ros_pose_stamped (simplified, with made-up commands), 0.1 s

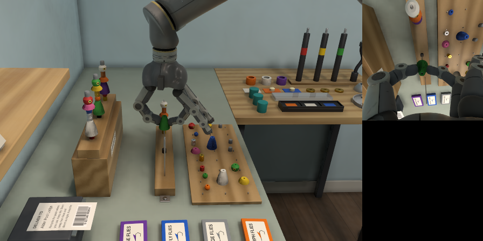R 652 49 106, 0 0 -100, -98 -19 0, 16, tips 0 -22 158, 30 118 163, 0 18 160, -30 116 164. Camera 370 827 538, 26 -85 -45, -95 -30 2
pose: {position: {x: 0.6517, y: 0.0494, z: 0.1065}, orientation: {x: 0.770, y: -0.638, z: -0.001, w: 0.002}}
gripper: {position: 0.0163}
thumb: {thumb_x: 0.0000, thumb_y: -0.0218, thumb_z: 0.1578}
index: {index_x: 0.0303, index_y: 0.1176, index_z: 0.1632}
middle: {middle_x: 0.0000, middle_y: 0.0178, middle_z: 0.1603}
ring: {ring_x: -0.0303, ring_y: 0.1157, ring_z: 0.1638}

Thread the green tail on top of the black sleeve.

pose: {position: {x: 0.6519, y: 0.0485, z: 0.0693}, orientation: {x: 0.770, y: -0.639, z: 0.000, w: 0.001}}
gripper: {position: 0.0135}
thumb: {thumb_x: 0.0000, thumb_y: -0.0210, thumb_z: 0.1571}
index: {index_x: 0.0303, index_y: 0.1195, index_z: 0.1620}
middle: {middle_x: 0.0000, middle_y: 0.0155, middle_z: 0.1594}
ring: {ring_x: -0.0303, ring_y: 0.1154, ring_z: 0.1640}
